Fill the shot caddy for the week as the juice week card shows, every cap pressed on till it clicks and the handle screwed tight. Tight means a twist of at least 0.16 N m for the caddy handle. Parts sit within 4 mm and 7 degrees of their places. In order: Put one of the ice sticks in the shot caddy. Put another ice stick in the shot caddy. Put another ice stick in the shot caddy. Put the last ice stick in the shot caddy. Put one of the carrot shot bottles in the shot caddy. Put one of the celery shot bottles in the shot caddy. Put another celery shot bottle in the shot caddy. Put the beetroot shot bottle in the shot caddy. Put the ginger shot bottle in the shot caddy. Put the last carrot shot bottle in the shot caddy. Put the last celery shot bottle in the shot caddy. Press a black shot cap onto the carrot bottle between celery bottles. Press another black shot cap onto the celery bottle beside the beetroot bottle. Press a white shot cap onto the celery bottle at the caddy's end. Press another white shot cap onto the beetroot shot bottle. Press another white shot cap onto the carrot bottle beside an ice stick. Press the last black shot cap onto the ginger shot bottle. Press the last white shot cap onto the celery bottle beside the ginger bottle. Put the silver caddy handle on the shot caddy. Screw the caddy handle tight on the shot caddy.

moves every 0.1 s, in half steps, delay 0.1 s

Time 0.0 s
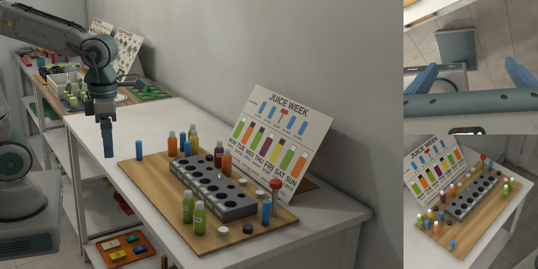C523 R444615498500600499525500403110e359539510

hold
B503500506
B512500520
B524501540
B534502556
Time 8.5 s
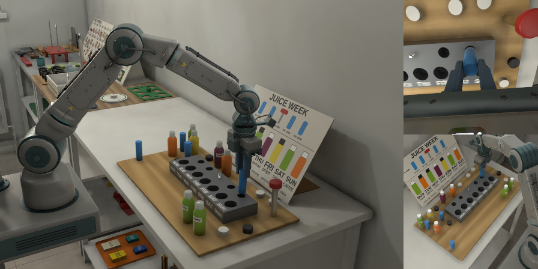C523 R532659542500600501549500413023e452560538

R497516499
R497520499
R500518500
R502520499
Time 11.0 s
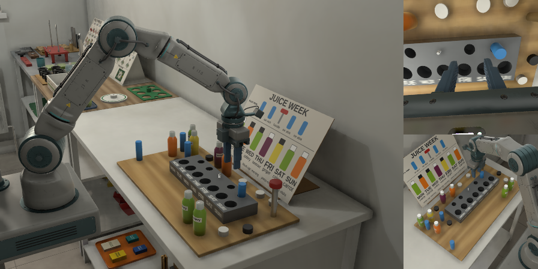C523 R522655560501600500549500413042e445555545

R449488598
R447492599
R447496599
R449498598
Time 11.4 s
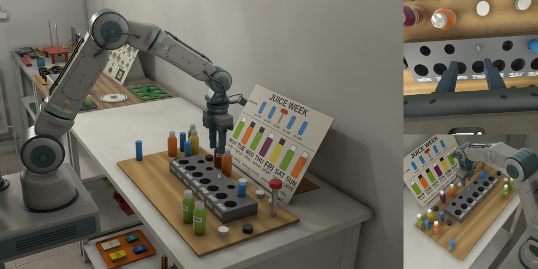C523 R511653580500600500549500413042e438552552

R449502598
R449504598
R447506599
R449508598
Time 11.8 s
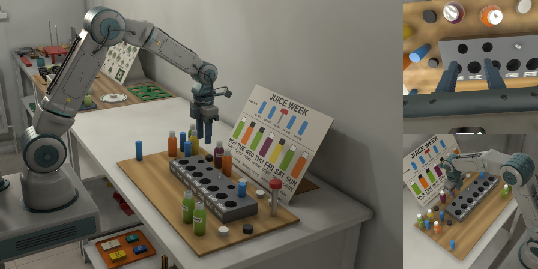C523 R501654600500600500549500413042e434552560

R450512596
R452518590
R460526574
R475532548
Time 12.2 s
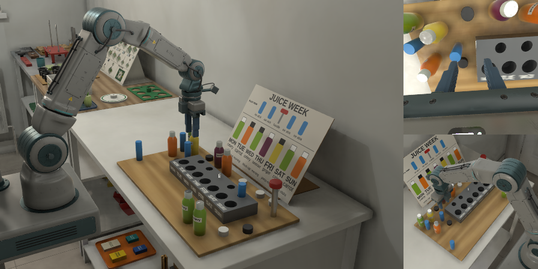C523 R491657617500600500549500413042e433554566

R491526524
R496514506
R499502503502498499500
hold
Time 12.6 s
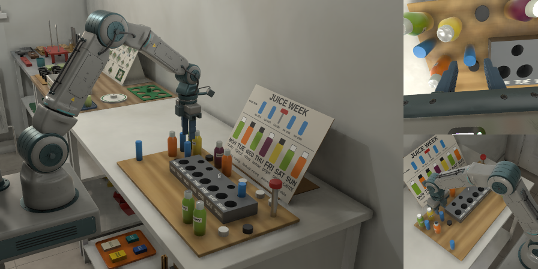C523 R489661622500600500550500413042e434556570

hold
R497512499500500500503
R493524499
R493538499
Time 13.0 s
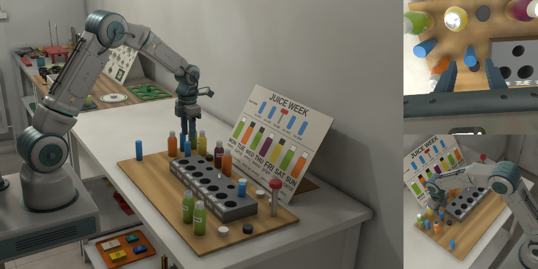C523 R489664622500600501550500413045e434556571

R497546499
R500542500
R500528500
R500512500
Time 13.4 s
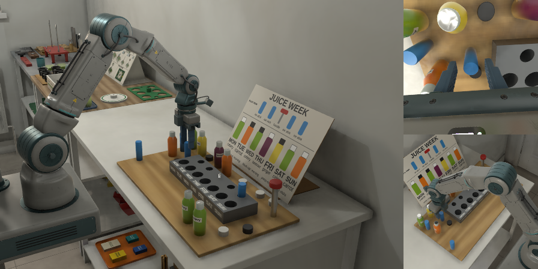C523 R488671622500600500550500413045e436559573

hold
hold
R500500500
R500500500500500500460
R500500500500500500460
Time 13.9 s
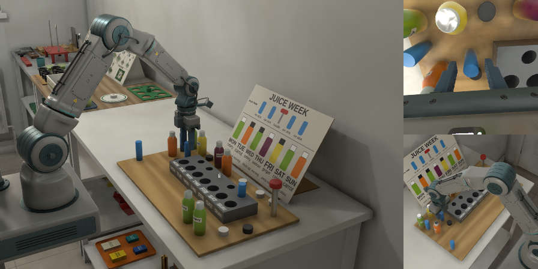C523 R488672622500600501550500413045e437559573

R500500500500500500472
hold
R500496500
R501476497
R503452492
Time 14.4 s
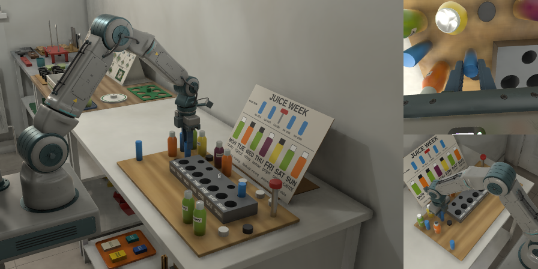C523 R488671622500600500550500413023e436558572

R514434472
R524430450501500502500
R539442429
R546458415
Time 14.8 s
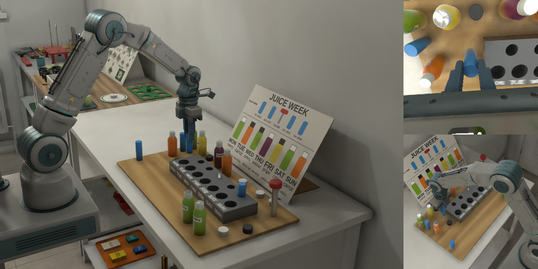C523 R492659615500600501550501413023e433553565

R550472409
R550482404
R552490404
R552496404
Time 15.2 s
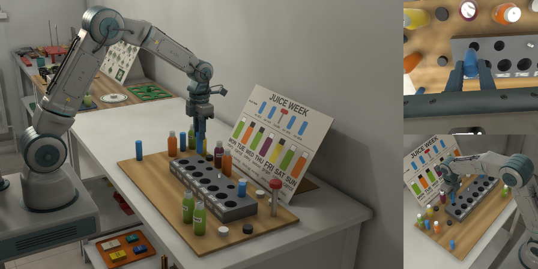C523 R502653596500600501550501413023e435551556

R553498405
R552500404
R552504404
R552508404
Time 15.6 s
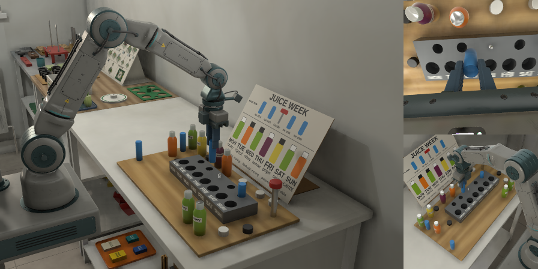C523 R513653576500600501550501413023e440553549

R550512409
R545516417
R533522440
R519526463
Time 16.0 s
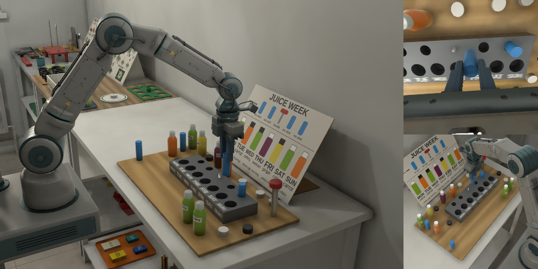C523 R523656558500600501550501413023e446556544

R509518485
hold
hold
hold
